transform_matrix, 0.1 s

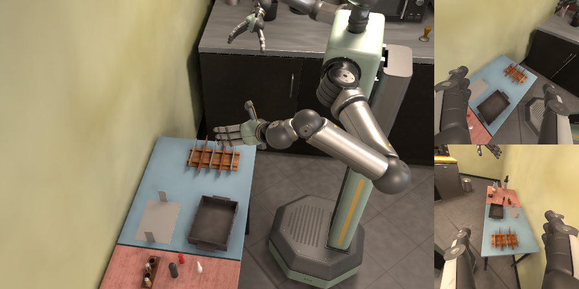R 480 -112 1335, 5 93 -38, 96 6 29, 126, tips 0 -75 145, 23 74 147, 0 74 147, -23 74 147. L 345 440 1367, 65 -52 -56, -65 -75 -7, 126, tips 0 76 145, 23 -74 147, 0 -74 147, -23 -74 147. Base. Camera 83 1277 2208, 26 -64 -72, -94 -33 -5
right matrix: -0.290 0.955 0.055 0.480 0.375 0.061 0.925 -0.112 0.881 0.289 -0.376 1.335; gripper: 0.126; thumb: 0.000 -0.075 0.145; index: 0.023 0.074 0.147; middle: 0.000 0.074 0.147; ring: -0.023 0.074 0.147
left matrix: 0.387 -0.654 0.650 0.345 -0.407 -0.754 -0.515 0.440 0.827 -0.065 -0.558 1.367; gripper: 0.126; thumb: 0.000 0.076 0.145; index: 0.023 -0.074 0.147; middle: 0.000 -0.074 0.147; ring: -0.023 -0.074 0.147
base: 0.000 0.000 0.000

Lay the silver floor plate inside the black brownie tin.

right matrix: -0.291 0.955 0.056 0.479 0.376 0.061 0.925 -0.112 0.880 0.290 -0.377 1.335
left matrix: 0.385 -0.654 0.651 0.344 -0.407 -0.754 -0.516 0.440 0.828 -0.067 -0.556 1.368
base: 0.002 0.046 0.017
